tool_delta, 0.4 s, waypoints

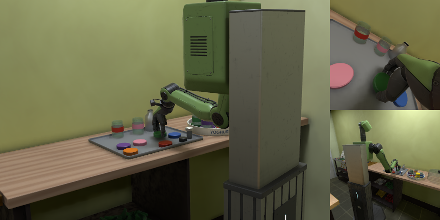R -37 459 1701, 0 100 0, -36 0 93, 53, tips 15 14 124, 24 81 125, 6 82 125, -10 40 62. Base. Camera 496, -1 21 98, 100 3 0

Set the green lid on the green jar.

R436524457500500528485t501522497i499488499m500488498r500500496
